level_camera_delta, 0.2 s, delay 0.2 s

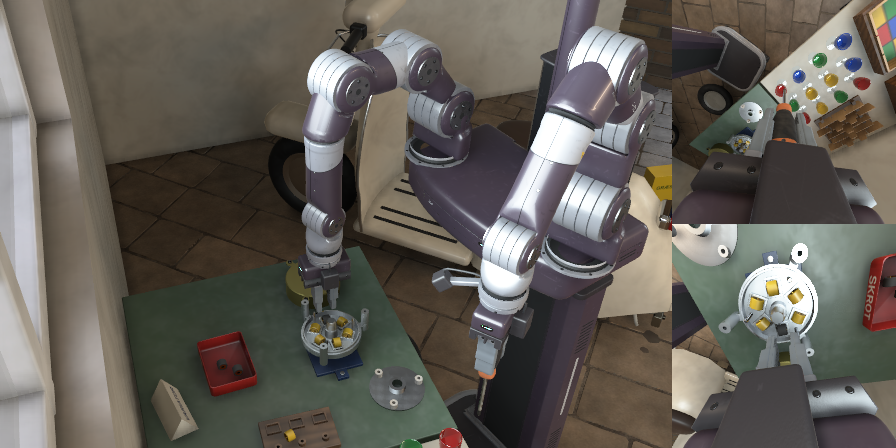R -19 1134 1133, 0 100 0, -95 0 -32, 19. L 237 910 793, 0 100 0, -51 0 -86, 30. Base. Camera 1246, 0 63 77, 100 0 0

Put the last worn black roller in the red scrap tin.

R500539503500500500501 L500500500500500500491 B500500500
